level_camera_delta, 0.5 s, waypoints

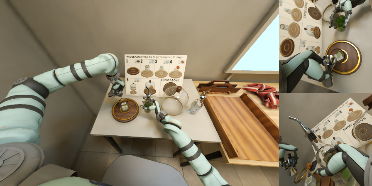R 16 450 325, -94 12 33, 33 -1 94, 34, tips 12 15 105, 16 71 107, 3 52 106. L -145 413 367, -42 87 -28, -63 -49 -60, 7, tips 14 -26 104, 13 -52 105, 6 -38 53. Base. Head 13 43. Camera 563, -1 75 67, 100 2 0

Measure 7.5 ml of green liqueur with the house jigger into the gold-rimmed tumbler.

R486539501499502499485t504530494i501487500m501490496 L495454480475497445493t501487496i502513496m500501501 E500500
